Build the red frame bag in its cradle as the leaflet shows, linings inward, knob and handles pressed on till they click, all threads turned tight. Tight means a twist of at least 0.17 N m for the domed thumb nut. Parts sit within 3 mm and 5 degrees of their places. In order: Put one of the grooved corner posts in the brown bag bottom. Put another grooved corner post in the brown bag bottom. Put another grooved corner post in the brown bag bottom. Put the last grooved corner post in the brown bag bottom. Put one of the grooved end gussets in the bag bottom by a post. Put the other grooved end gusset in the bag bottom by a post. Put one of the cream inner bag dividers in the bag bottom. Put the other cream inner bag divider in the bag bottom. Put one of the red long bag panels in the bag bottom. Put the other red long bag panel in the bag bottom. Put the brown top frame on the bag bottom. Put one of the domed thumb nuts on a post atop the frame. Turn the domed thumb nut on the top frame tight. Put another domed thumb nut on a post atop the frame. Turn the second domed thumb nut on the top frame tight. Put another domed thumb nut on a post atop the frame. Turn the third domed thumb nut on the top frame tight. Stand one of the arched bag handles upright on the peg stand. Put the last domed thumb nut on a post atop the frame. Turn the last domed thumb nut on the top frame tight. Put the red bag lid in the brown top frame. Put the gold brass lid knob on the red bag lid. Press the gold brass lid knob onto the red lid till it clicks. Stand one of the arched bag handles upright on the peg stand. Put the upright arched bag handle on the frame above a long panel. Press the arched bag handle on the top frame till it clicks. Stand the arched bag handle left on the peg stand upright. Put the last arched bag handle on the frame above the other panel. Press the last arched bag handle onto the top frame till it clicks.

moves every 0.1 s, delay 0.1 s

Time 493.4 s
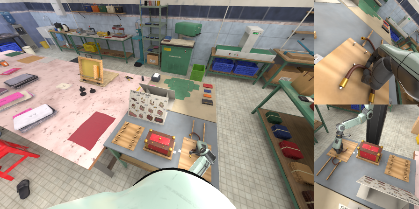C546 R586735338500600499534500594000t522541629i525566631m508552578r486549570e515669252 E523546

R500490499
R500486500t501505498m500502499r500501498
R500483500
R500481500
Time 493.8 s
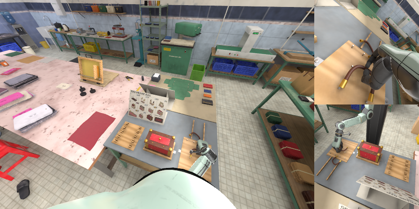C546 R586729338501600500534500594000t522541629i525566631m508554576r486551568e515669252 E523546

R500483500
R501486500
R501491500
hold
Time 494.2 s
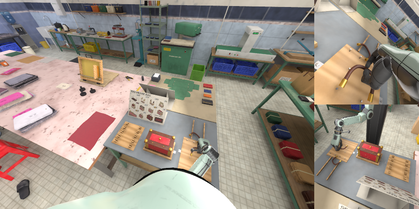C546 R586723337500600499534500594000t522541629i525566631m508554576r486551567e515669252 E523546

hold
hold
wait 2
R498498497503500499500
R497497493507500498500
